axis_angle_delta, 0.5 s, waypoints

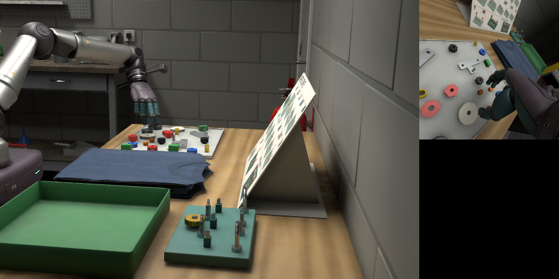R 356 490 69, 0 -1 -100, 55 -84 1, 59, tips 15 10 124, 23 84 125, 6 84 125, -10 40 66, -21 39 60. Base. Camera 735 -1097 412, -11 97 -24, 99 12 2

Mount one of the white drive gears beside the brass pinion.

position: -1.6 4.2 -2.0; rotation: 0.05 -0.02 1.00 4.8; thumb: 0.0 -0.1 0.0; index: 0.0 0.1 0.0; middle: 0.0 0.0 0.0; ring: 0.0 0.0 0.0; little: 0.0 0.0 0.0
base: 0.0 0.0 0.0
